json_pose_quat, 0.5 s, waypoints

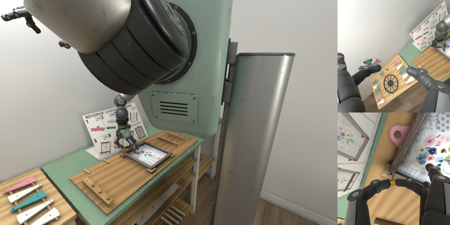R 494 -339 64, 0 -1 -100, -98 -18 0, 8, tips 0 -15 128, 23 77 145, 0 10 130, -23 77 145. L 499 12 666, 68 -34 -65, -73 -45 -52, 53, tips 0 36 132, 23 -103 129, 0 -34 134, -23 -102 129. Base. Camera -32 434 611, 28 -91 -32, -95 -30 2
{"right": {"position": [0.494, -0.339, 0.064], "rotation": [0.003, 0.768, -0.641, 0.003], "gripper": 0.008, "thumb": [0.000, -0.015, 0.128], "index": [0.023, 0.077, 0.145], "middle": [0.000, 0.010, 0.130], "ring": [-0.023, 0.077, 0.145]}, "left": {"position": [0.499, 0.012, 0.666], "rotation": [0.059, -0.744, 0.521, -0.415], "gripper": 0.053, "thumb": [0.000, 0.036, 0.132], "index": [0.023, -0.103, 0.129], "middle": [0.000, -0.034, 0.134], "ring": [-0.023, -0.102, 0.129]}, "base": [0.000, 0.000, 0.000]}

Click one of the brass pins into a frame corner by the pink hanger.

{"right": {"position": [0.499, -0.339, 0.057], "rotation": [0.053, 0.767, -0.640, 0.024], "gripper": 0.000, "thumb": [0.000, -0.011, 0.126], "index": [0.023, 0.078, 0.145], "middle": [0.000, 0.003, 0.126]}, "left": {"position": [0.499, 0.013, 0.666], "rotation": [0.057, -0.744, 0.521, -0.415], "index": [0.023, -0.102, 0.130], "middle": [0.000, -0.035, 0.134]}, "base": [0.000, -0.001, 0.000]}
